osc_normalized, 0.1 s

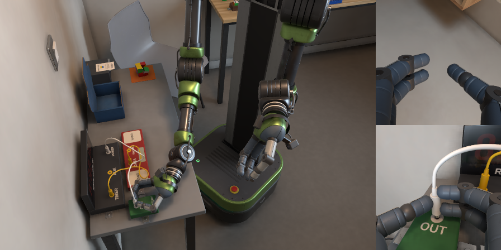R 705 104 55, 96 -25 -10, -25 -97 4, 5, tips 0 -14 128, 12 7 131, -12 8 130. L 542 407 363, 85 20 -49, 26 65 71, 23, tips 0 20 145, 12 -19 147, -12 -19 147. Base. Camera 929 609 979, -47 -49 -73, -71 70 -2

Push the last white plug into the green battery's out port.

[0.000, 0.000, 0.000, 0.000, 0.000, 0.000, 1.00, 0.000, 0.000, 0.000, 0.000, 0.000, 0.000, 0.000, 0.000, 0.000, 0.000, 0.000, 0.000, 0.000, 0.000, 0.000, 0.64, 0.000, 0.000, 0.000, 0.000, 0.000, 0.000, 0.000, 0.000, 0.000, 0.000, 0.000, 0.000]
